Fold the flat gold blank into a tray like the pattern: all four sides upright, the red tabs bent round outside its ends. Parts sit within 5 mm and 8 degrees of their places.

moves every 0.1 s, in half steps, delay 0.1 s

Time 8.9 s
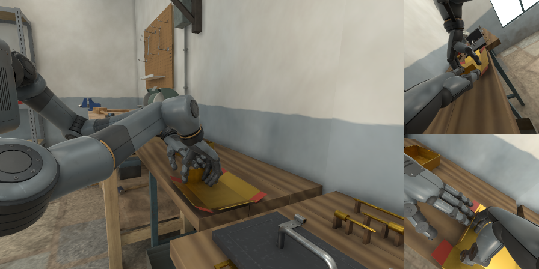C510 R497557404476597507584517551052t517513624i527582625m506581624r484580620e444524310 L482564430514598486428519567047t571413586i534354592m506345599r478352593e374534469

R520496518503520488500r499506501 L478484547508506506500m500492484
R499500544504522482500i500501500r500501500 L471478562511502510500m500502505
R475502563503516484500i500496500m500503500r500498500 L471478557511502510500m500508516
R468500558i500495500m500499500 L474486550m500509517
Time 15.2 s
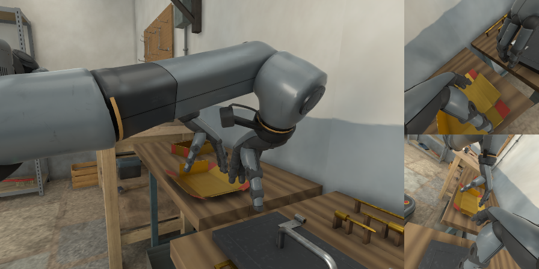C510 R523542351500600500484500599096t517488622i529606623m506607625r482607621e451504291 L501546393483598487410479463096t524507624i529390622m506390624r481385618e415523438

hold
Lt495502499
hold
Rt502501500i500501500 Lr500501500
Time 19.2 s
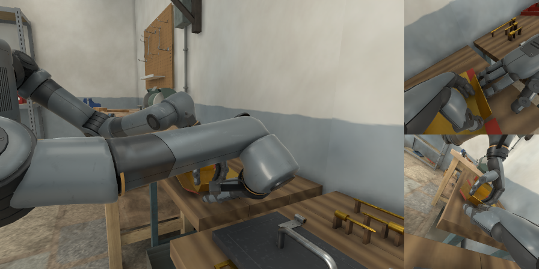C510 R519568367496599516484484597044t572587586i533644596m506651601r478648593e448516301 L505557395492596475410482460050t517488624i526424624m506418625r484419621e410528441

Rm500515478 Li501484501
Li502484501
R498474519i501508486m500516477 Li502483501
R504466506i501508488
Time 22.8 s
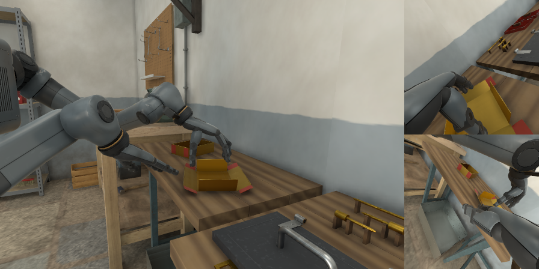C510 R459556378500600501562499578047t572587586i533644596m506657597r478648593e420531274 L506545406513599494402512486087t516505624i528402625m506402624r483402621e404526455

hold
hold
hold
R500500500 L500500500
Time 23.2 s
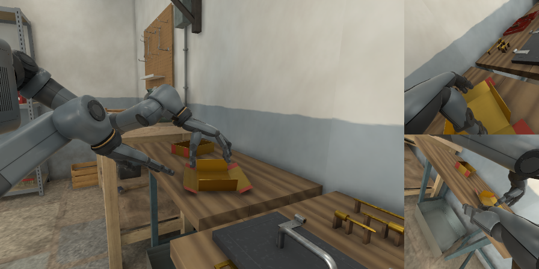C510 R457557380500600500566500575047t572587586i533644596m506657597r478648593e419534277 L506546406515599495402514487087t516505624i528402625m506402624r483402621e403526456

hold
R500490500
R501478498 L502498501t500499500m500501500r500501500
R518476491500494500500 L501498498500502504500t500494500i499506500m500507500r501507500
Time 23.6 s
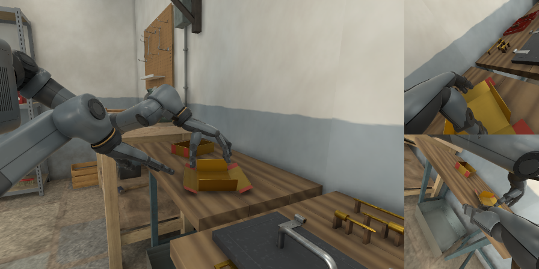C510 R457555380500600500566500575047t572587586i533644596m506657597r478648593e419534277 L506546406514599495402514487087t516505624i528402625m506402624r483402621e403526455

R542486480502484501500 L500500496501504512500t500488500i499511500m500512500r501512500
R565494471503480499500 L501502494502506514500t500489500m500512500r501512500
R577498463503480499500 L500504491499506515500t500489500i499510500m500511500r501511500
R586500459503480499500 L498502490499506515500t500496500i500503500m500505500r500505500
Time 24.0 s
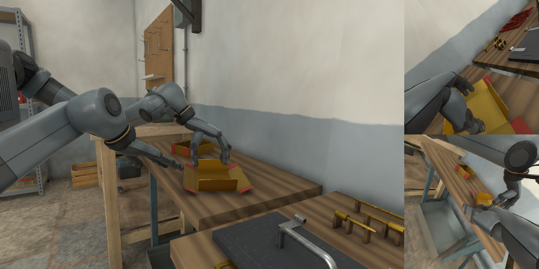C510 R467552375501600501557499582047t572587586i533644596m506657597r478648593e422529274 L506546405506600495401506491065t517494624i527412625m506413624r484414621e406525455

R589502456504480497500 L497504492499506515500t500497500i500503500m500504500r500504500
R591506457504480497500 L498502490499506515500t500497500i500503500
R591512457503480499500 L498504490501506516500t500500499i500500499m500501500r500501500
R590512458503480499500 L498504490501506516500t501489499i500506499m500504499
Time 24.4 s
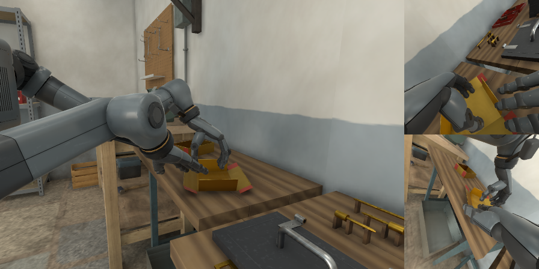C510 R486553366501600504543496590047t572587586i533644596m506657597r478648593e426521269 L505547403494600494400494495055t517489624i527417625m506418625r484419621e409522452

R585514460504480497500 L498504490499506515500t500498500i500502500m500501500
R574516464504480497500 L499502493499506515500i500501500
R564518468501480498500 L499502493499508515500i500499500
R542512480501486498500 L500502496499506511500t500502500
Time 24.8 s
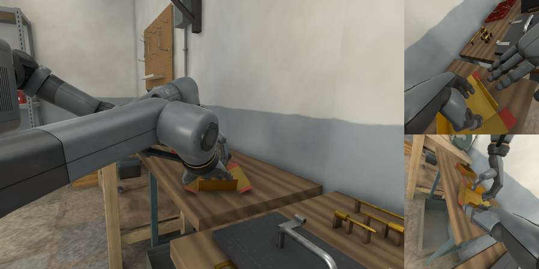C510 R503556358501600506529494595047t572587586i533644596m506657597r478648593e431517271 L504548401482598495402482500050t517486624i527419625m506420624r484419621e413519450

R517504492501494498500
hold
hold
R498500499500500500500
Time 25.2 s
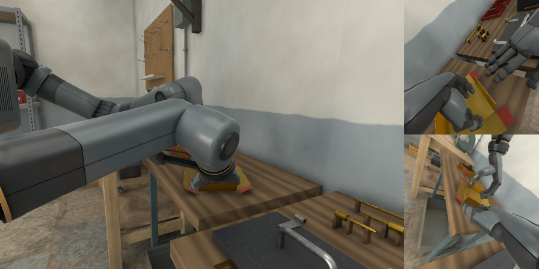C510 R507557357502600507525493597047t572587586i533644596m506657597r478648593e434517274 L504548400479598495402479502052t517487624i527419624m506419624r484419621e414518448

hold
R501504503 L500508500
R500514509503500499500 L499530502
R499524517 L501550503
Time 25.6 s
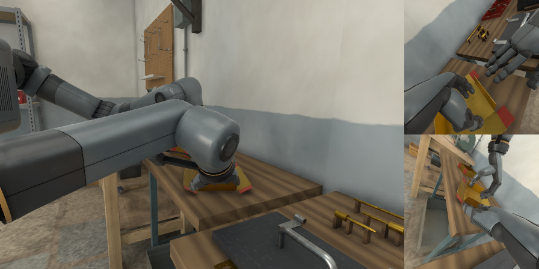C510 R507558357502600507525493597047t572587586i533644596m506657597r478648593e434517274 L504549400479598495402479502052t517487624i527419624m506419624r484419621e414518448

R498528519503500499500 L501554503
R500524520505500498500 L500546500e495508502
R500518518505500498500 L498534499e495506502
R498510519505500498500 L498522499
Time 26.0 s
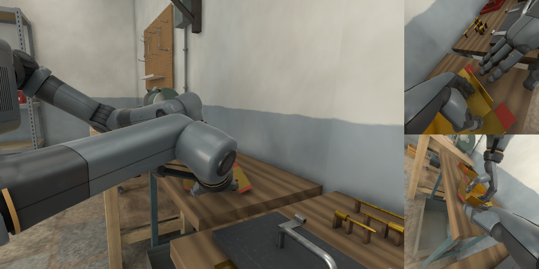C510 R507564361503599510525489596047t572587586i533644596m506657597r478648593e434520276 L505559401480598495402480502051t517487624i527420624m506420624r484419621e412521448

R499502522 L498522499496500503500m500498501
R501500522504500500500 L498520499491500505500i500499501m500497501
R503498521504500500500 L497518496489500504500i500498501
R501498522505500498500 L495516496489500506500m500495502
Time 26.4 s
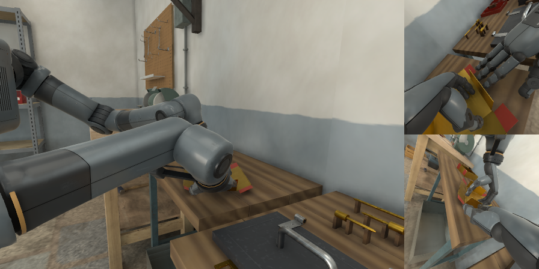C510 R507564365503599514525486596046t572587586i533644596m506654601r478648593e434521278 L505559401481598491402482502049t517487624i526421624m506422623r484419621e412522448

R501496527505500498500m500504495 L495516496490502507500i500497501
R500496533505498498500i501505494m500505493 L497514496489502506500i500497500m500494502
R499498535505498498500i501506492m500507491 L497514496489500506500r500498501
R498500537i501507490m500508488 L495514491489502506500m500493503
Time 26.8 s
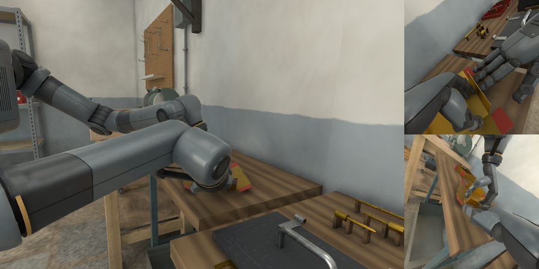C510 R507564368504599516526483595043t572587586i533642598m506651604r478648593e433523279 L505559401481597486402482503050t517487624i526421625m506421624r484421620e411522449

R497500534503496499500i501507490m500509487 L494514489489502506500r500497501
R497500530i501506490m500509486 L495514487i500495500
Rm500510485 L497514483491504505500m500493502r500496501
R496498522500496500500i501506490m500510484 Li501494500
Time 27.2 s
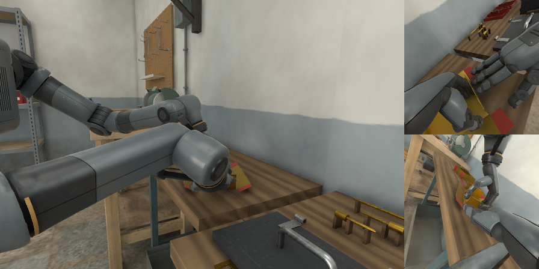C510 R507565371505598519526481595045t572587586i533644595m506652603r478648593e434524281 L505559401481597483402481502050t517487624i526421625m506420624r484420620e410523450

Ri501506490m500511483 Lr500496501
R497496521i501506489m500511482 Li501494500m500493502r500495501
Ri501506489m500510481 Li501494500
Ri501505489m500510481 Li501493500
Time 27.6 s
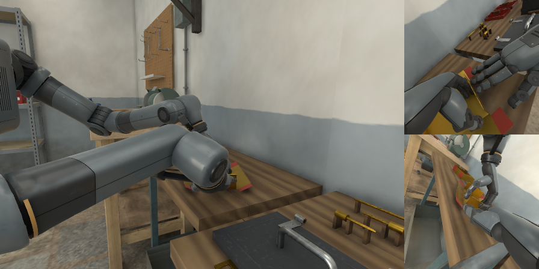C510 R507565372505598519528480594047t572587586i534646593m506654600r478648593e433525281 L505559402481597482402481501051t517487624i527420625m506419624r484420620e410523450

Ri501505490 Lm500493502r500495502
R497496505496492500500i501504490m500509485 L492508483496508505500t500503500i501490500m500490502r499492501
R499496479493492501500i500503494m500509487 L491496491503508504500i501490500m500489502r499491501
R500486458488494501500i500502496m500509487 L489476499509508500500t500505500i501488499m500487501r499489501
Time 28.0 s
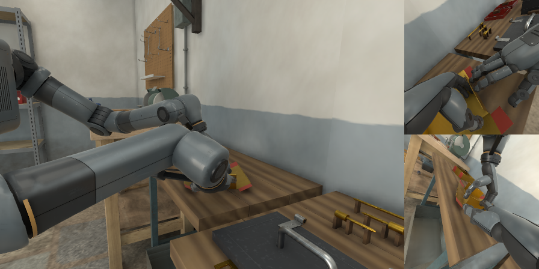C510 R507565371505598519527480594051t572587586i534650584m506658591r478648593e433524281 L504558402481597483402481501055t517488624i527417625m506416625r484417621e410523450

R500472447483496503500i500497506m500502498 L489452510513504495500r499494500
R490448460485504504500i499495510m500496509 L492436521511504490500t500506500i500496500m500497499
R470424488489518504500i499496509m500494512 L496434531505506489500t500510500i500496500m500497499r500495499
R453432515495526502500i500498505m500493512 L502450534501510489500t500512500i500495501m500496499r499493499
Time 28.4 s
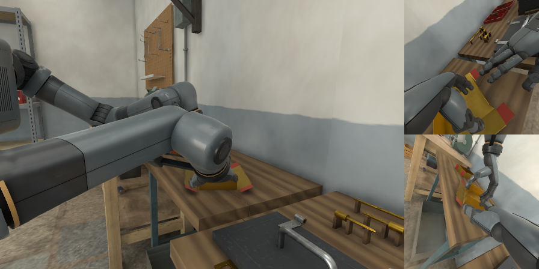C510 R506557362503599510529489595052t572587586i534647590m506662587r478648593e434519275 L503548405485599492401486503071t517494624i528406624m506406625r483409622e410521453

R444466535496530503500 L509476528498510490500
R438496548496530503500 L513496524500510491500
R434506555498530504500 L515502520500510491500r500499500
R432506561499530502500 L514502518498510490500
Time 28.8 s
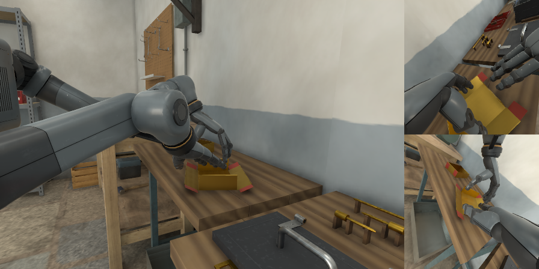C510 R493550370503600506549493587048t572587586i534646593m506657597r478648593e431520272 L505543410492599492401493511086t517504624i528402625m506402625r483402621e408519457

R429506566497530501500 L513502515498508490500
R427506570496530503500 L514502513498508490500
R429508575498530504500 L513504510500510491500
R433510577499530502500 L512508508500510491500
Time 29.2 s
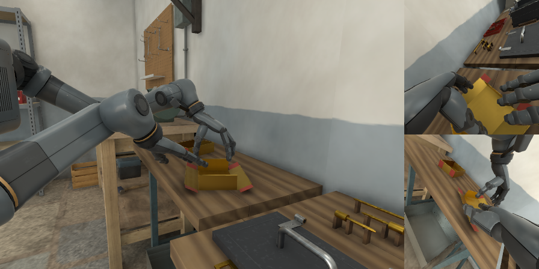C510 R478552384502600504568495573048t572587586i534646593m506656597r478648593e429529280 L508544414499600491402500517086t517505624i528402625m506402625r483402621e406520459

R435512578497530501500 L509508504499510488500
R438512575496528503500 L508508502499510488500
R442512572496528503500 L508508497498510490500
R448510568497530501500 L507508494498508490500
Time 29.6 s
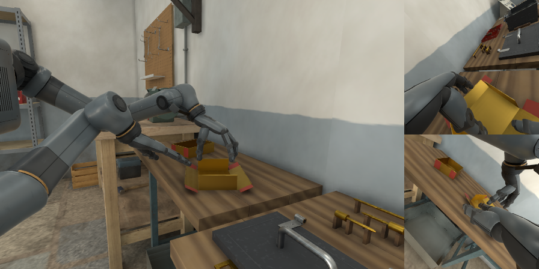C510 R464555400501600502582498557048t572587586i534646593m506656597r478648593e429537298 L511545414506599490403508525086t517505624i528402625m506402625r483402621e405521460

R455510563497530501500e498512585 L505508494498508490500
R467508546497522501500e500506562 L502506496499508493500
R484504521499510502500
hold
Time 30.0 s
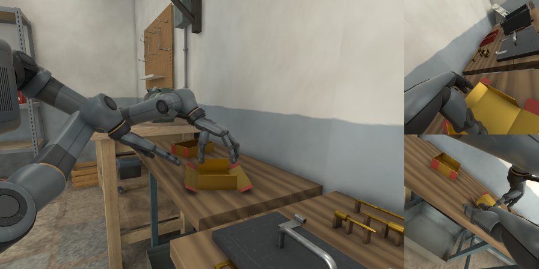C510 R455556411501600500592500540048t572587586i534646593m506656597r478648593e428540315 L512547414511599489406514530086t517505624i528402625m506402625r483402621e403522460

hold
hold
hold
hold
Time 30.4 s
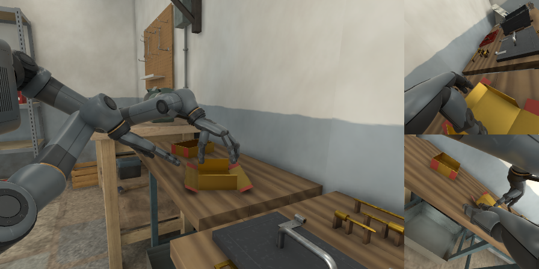C510 R455556411500600500592500540048t572587586i534646593m506656597r478648593e428540316 L512547413511599489406514530086t517505624i528402625m506402625r483402621e403522460

L498500499
hold
hold
hold
R503524499 L501524494
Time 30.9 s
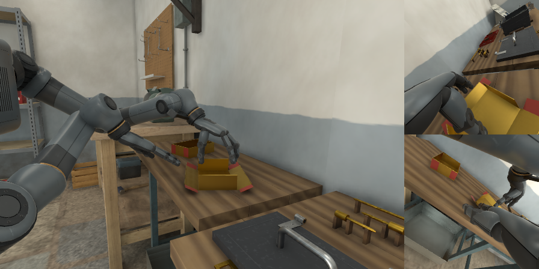C510 R455556411500600500592500540048t572587586i534646593m506656597r478648593e428540316 L512547413511599489406514530086t517505624i528402625m506402625r483402621e403523460

R507548499500502500500 L502548490500502500500
R507552499 L502558490
R509540500 L502554496
R515524501 L498544499
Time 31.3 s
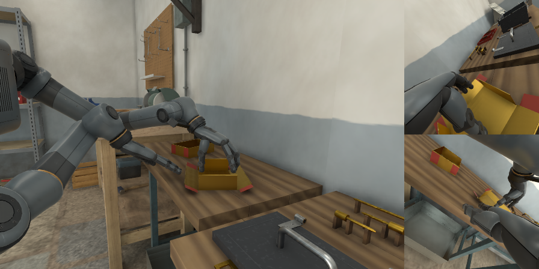C510 R457565411500600500592500539048t572587586i534646593m506656597r478648593e426542314 L512556412510599489406513531086t517505624i528402625m506402625r483402621e402526458

R523510502 L497532501
R526498501502500496500 L497528501
R526494501503500493500 L496530503
R520488500505500489500 L496530503500500500500
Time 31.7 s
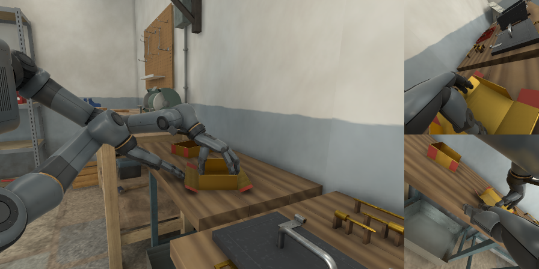C510 R460567411501600500592499539048t572587586i534646593m506656597r478647594e427541314 L512559411511599489406514531087t516505623i528402625m506402625r483402621e402526457

R514478502506500487500r500504495
R514472502505502485500m500504496r499506492 L494530504t501500500
R516470503507502481500m500506493r499509488e511492492
R521474503507502481500m500508490r499511485 L492530503500500500500
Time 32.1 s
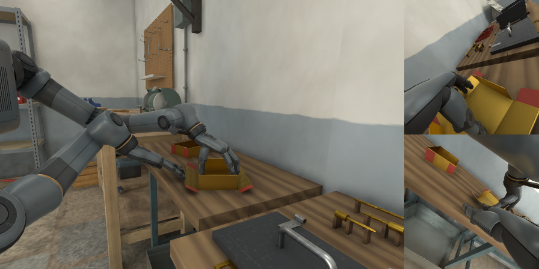C510 R462566411506600503592494540045t572587586i534646593m506651604r479640602e427541312 L512559411509599490406512532086t516504624i528402625m506402625r483402621e402526457

R523476502507500481500m500509488r499512483 L493530501499500502500t502502500
R528484502507500481500m500509488r499512483 L493530501499500502500
R531488504506502483500m500509487r498512482 L493530501t502504500
R533492505505502485500m500510486r498513480 L490532502499498502500t503506499
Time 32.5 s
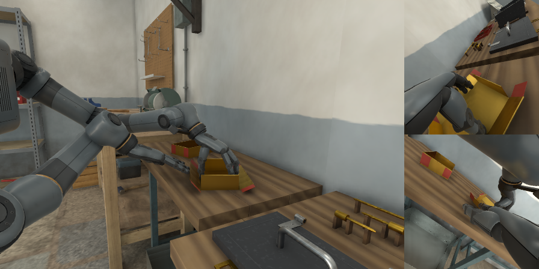C510 R465564412513599507591485539046t572587586i534646593m506652603r478642600e428540311 L511559411506599491406509532082t516500624i528402625m506402625r483402621e403525457

R536494504504500486500m500509486r498512480 L488532501501498503500t504509499
R537498502m500509486r499511480 L489532499501500503500t504512498
R534498503r499510482 L489534499499500502500t505514498
R528496502r499509483 Lt506517497
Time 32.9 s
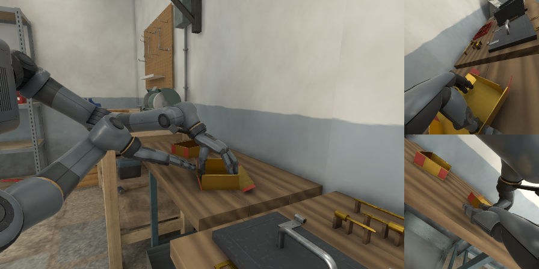C510 R470565412519598509590480538048t572587586i534646593m506656598r478647594e429540310 L510560411504600492406506533077t514495625i528402625m506402625r483402621e404524457

Rr499509483 L488532501497498501500t507519496
Rr499508484 Lt507522495
Rr499508484 Lt508524494
R513492501r499507485 L489530499t509525494
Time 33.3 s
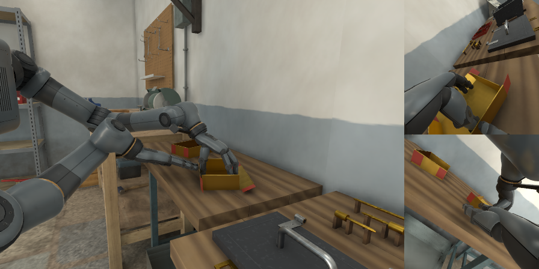C510 R471565412521597509590477538048t572587586i534646593m506657597r478648593e429540310 L511560411503600492406505533077t514495625i528402625m506402625r483402621e404524457

R489498499r499507485 L493522501497496496500t510526493
R464504496r499506488 L493512501t510526493
R444506496m500506489r500497505e484510497 L478504501498498495500t508522493e474514519
R439502498m500501497r501495508e485510499 L462496500498498495500t501505498i500502500m500502500r500501500e463514527
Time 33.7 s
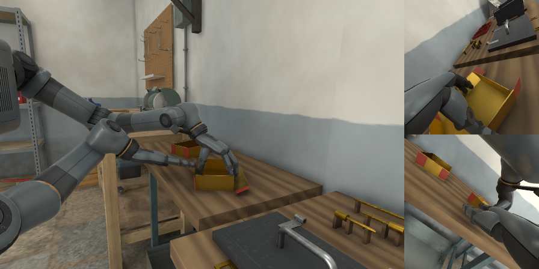C510 R468566412522597509589477539050t572587586i534646593m506660593r477653584e427541309 L511560411503600492406506533090t520508623i528402625m506402625r483404621e404525457

R458502500m500497505r501495507e488506501 L472492502498496499500t496491502
R482504500m500496506 L500486504499496502500t495471505i499510501m500506500r500503500
L538468509502496505500t498457503i499518502m500511500r500504500
L560456513502494505500t500454497i498522500m500513499
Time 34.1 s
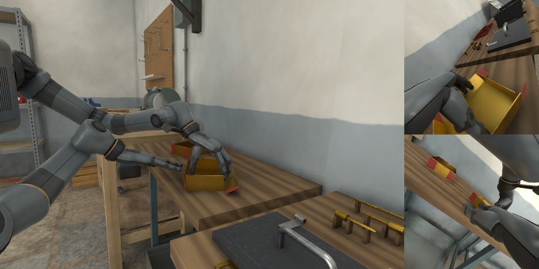C510 R459566412521597509589477538049t572587586i534646593m506658595r478646596e425542309 L506558412505599491405508531083t519505624i528405625m506405625r483405621e400525460

R501500498500502500500 L548466511502494505500t499509498i500497499m500502500r500504500
L518486504t499518498i501494498m500503500r501508500
Lt499518500i500497499m500504501r501506500
Lt499501499m500506500r501508500
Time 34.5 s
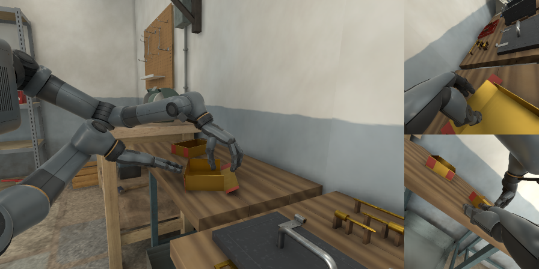C510 R459567412521597509590477538048t572587586i534646593m506657597r478645596e425542309 L515552414501600493404503528056t517486625i527414626m506413624r484411621e409519457

hold
Lt500498500
L502500501
L510498502501498503500
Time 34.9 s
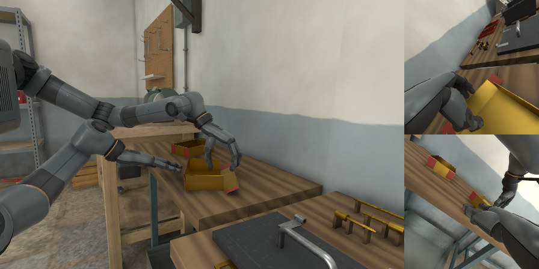C510 R459567412521597509590477538048t572587586i534646593m506657597r478645596e425542309 L515552414502600493404504528053t517488624i527419625m506419624r484418621e408519457

R499498497 L519496507501496503500
L523496507503496504500
L523498507503496504500
R501498498 L523500508503496504500
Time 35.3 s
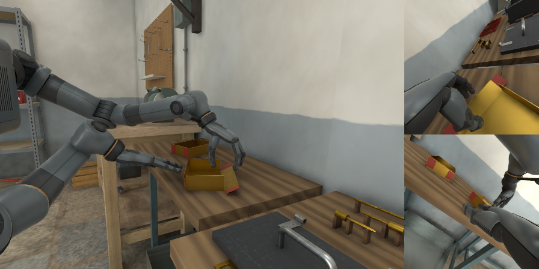C510 R459566411521597509590477538048t572587586i534646593m506657597r478645596e425542309 L518552415500600494403501526053t517488624i527419625m506419624r484419621e411517455

R501498498500502500500 L523504508502494505500
L521504508502494505500
L517504506503496504500
hold
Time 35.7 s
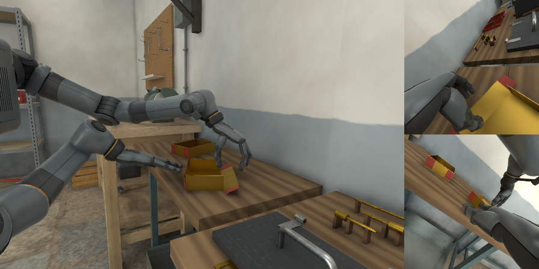C510 R459566411521597509590477537048t572587586i534646593m506657597r478645596e424542309 L523552417496600495402497522053t517488624i527419625m506419624r484419621e416513451

hold
L499500502
hold
R499500502500502500500 L498506499500502500500t500497500i500503500m500502500r500503500
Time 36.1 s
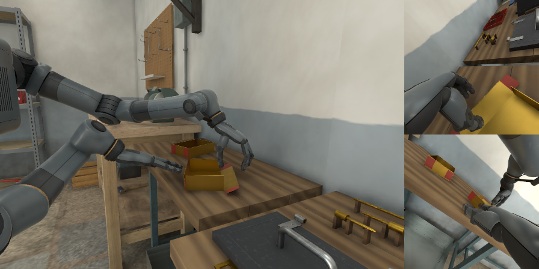C510 R459566411521597509590477537048t572587586i534646593m506657597r478645596e424542309 L524552417496600496402497521053t517488624i527419625m506419624r484419621e417513450

R496500509500508500500 L493522490501508503500t500495500
R493500514500512500500 L487536485500512504500t500501500i500500499m500501500r500501500
R499500511 L487540490500508504500t500499500i500502500m500501500r500501500
R507500503 L487534499500502504500t500489498i499507499m500504499
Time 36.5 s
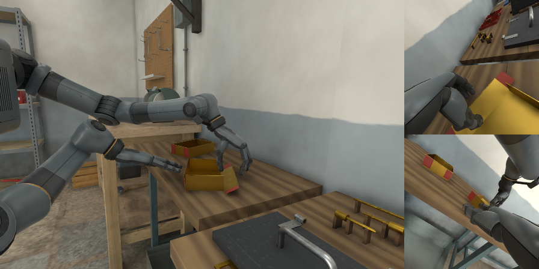C510 R458566413521597508592477532048t572587586i534646593m506657597r478645596e424543312 L523557416494600496404495526048t517485624i526421625m506421624r485421621e417514449

R516500499 L480522500501500503500t500499500i500501500m500500501
R517500497 L474510499t500501500m500500501
R515500501 L473510501500500500500i500497500m500500501
R513500500 L477510502498500499500m500500501
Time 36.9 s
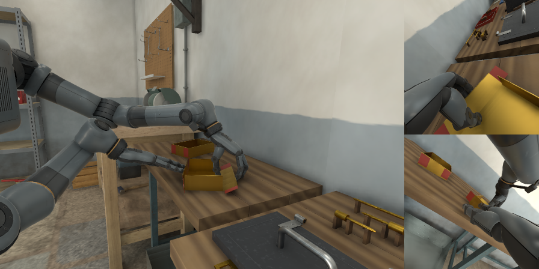C510 R461566413521597507592477531048t572587586i534646593m506656597r478645596e424543313 L519560415493600497404494527045t517482624i526421625m506421624r485421621e414517451

R514502498 L480512504498500499500
R512502497r500504495 L479510503497500496500t500502500m500499500r500498500
R512502497m500502497r499505494 L471510504496500489500i499512500
Rr499505492 L465506504495500482500t500506500m500499500r500497500
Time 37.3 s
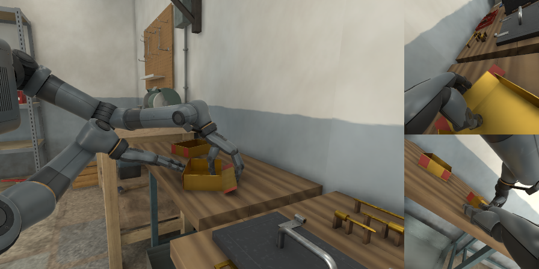C510 R462566413523597508591476533047t572587586i534646593m506655599r478644598e425543313 L516561415497600496404498527054t517484623i528409624m506418625r484419621e410520454

R512502497m500503496r499505492 L463504503493500477500t500508500i498516500
Rr499506490 L463502503492500474500t500513500i498517501m500498500r500497500
Rm500504495r499507489 L463502503492500474500t500512500i498520501m500499499r500498500
Rr499508488 L466502502492502479500t500513500i498520501m500497499r500496500
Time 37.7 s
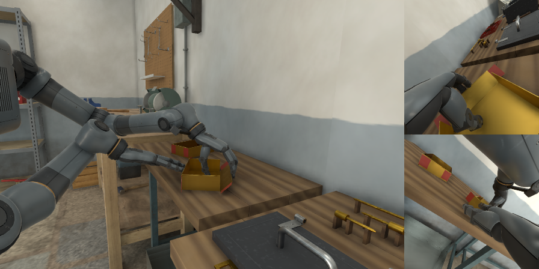C510 R461566414524597508591475532047t572587586i534646593m506655599r478644598e425543313 L512559416513599492404514525061t517488623i528405623m506415625r484415621e400527459

R516500494m500504494r499508487 L466506502494502484500t500511500i498522501m500497499r500496500
R518498495m500504494r499508486 L468510503498502490500t500512499i498520501m500495499r500495500
R520496494m500504494r499508485 L468512503500502496500i498520501r500498500
R522498495r499509483 L470516503t500509499m500496500r500498500
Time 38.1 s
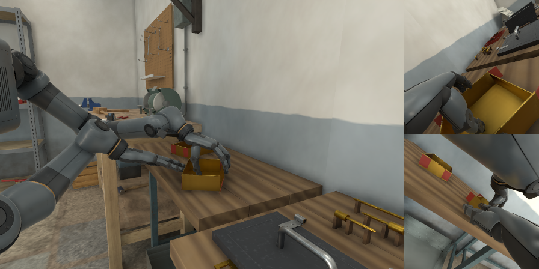C510 R461566414523597508591475533048t572587586i534646593m506655598r478644597e425543313 L507557416525596488407527524072t517497624i528406624m506410624r484410621e391532461

R522500495m500504495r499510482 L477516502i498520501m500499500
R524504496r499511483 L479518501t500501501i499513502m500502501r500502500
R525502494m500504494 Lt501492501i499511502m500505501r500505500
Rr499511485 Lt501484500i499515501m500508500r500502500
